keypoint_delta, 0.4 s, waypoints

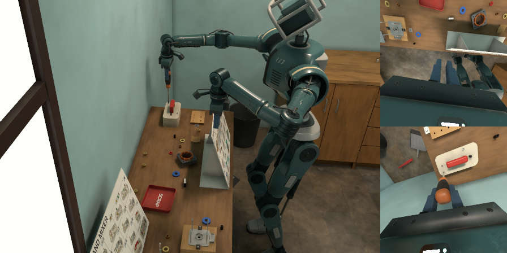R -105 1039 2009, 1 100 1, -17 1 -99, 28. L 123 904 1340, 0 100 0, 22 0 98, 13. Base. Camera 1275, 1 56 83, 100 -2 0

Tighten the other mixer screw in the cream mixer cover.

R500500497478500469522500536 L500500499500500502500500502 B500500500
